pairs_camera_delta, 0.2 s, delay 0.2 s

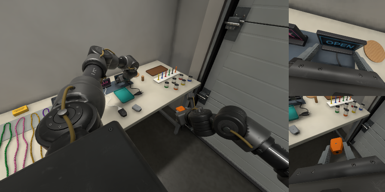R 194 78 606, -1 -5 100, 94 -35 -1, 39. L -183 -129 981, -43 12 89, 81 -39 44, 109. Camera 1370, 0 -75 -66

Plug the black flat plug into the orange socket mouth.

R: position x=+0 y=+0 z=+0 grip=-10 | L: position x=+0 y=+1 z=+1 rotation rx=+0.0 ry=-0.1 rz=-0.2 grip=-40
